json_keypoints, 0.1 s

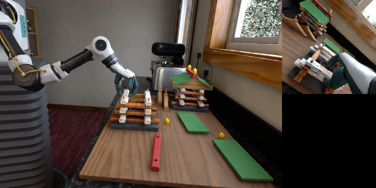R 535 -429 136, 2 -1 -100, 95 -30 2, 33, tips 15 23 124, 24 71 125, 7 71 125, -10 41 63, -21 39 58. Base. Camera 342 -1191 366, 32 91 -28, 95 -31 6
{"arm": {"points": [533.4, -428.1, 256.0, 510.0, -421.3, 135.5, 560.6, -437.4, 136.5], "thumb": [14.5, 22.5, 124.3], "index": [23.8, 70.5, 125.4], "middle": [6.6, 70.6, 125.5], "ring": [-9.8, 40.6, 62.7], "little": [-21.2, 38.6, 58.3]}, "base": [0.0, 0.0, 0.000]}

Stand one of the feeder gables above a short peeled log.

{"arm": {"points": [550.7, -423.3, 284.0, 527.9, -415.7, 163.6, 577.0, -433.1, 164.5], "thumb": [14.6, 23.1, 124.3], "index": [23.8, 71.0, 125.4], "middle": [6.6, 71.4, 125.5], "ring": [-9.8, 40.6, 64.7], "little": [-20.7, 38.7, 58.6]}, "base": [0.1, -0.2, 0.000]}
